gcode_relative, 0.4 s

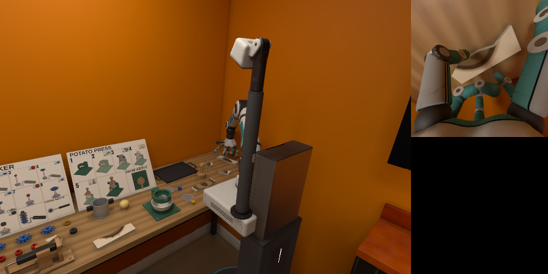R 586 -357 41, 0 0 -100, 22 -97 0, 77, tips 0 -43 147, 112 -37 129, 24 33 147, -32 45 151, 20 6 93. Base. Camera -565 795 767, 74 -59 -34, -61 -79 5

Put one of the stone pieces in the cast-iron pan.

G91 G1 X3.0 Y0.8 Z-19.2 A-0.3 B0.0 C-1.7 S72.9
M100 (ring) 1.7 -2.4 -0.8
